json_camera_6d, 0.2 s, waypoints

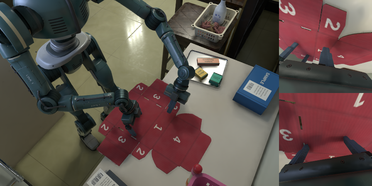R -13 147 1122, 30 60 74, 23 -80 56, 110. L 148 84 1118, -30 84 46, 84 46 -29, 0. Base. Camera 1734, -4 -58 -81
{"right": {"position": [-0.013, 0.147, 1.122], "rotation": [-0.926, -0.002, 0.378, 0.230, -0.797, 0.558], "gripper": 0.110}, "left": {"position": [0.148, 0.084, 1.118], "rotation": [0.454, -0.297, 0.840, 0.841, 0.456, -0.293], "gripper": 0.000}, "base": [0.000, 0.000, 0.000]}

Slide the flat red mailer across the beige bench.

{"right": {"position": [-0.020, 0.148, 1.124], "rotation": [-0.933, -0.015, 0.359, 0.229, -0.795, 0.561], "gripper": 0.110}, "left": {"position": [0.148, 0.085, 1.118], "rotation": [0.454, -0.298, 0.840, 0.841, 0.456, -0.292], "gripper": 0.000}, "base": [0.000, 0.000, 0.000]}
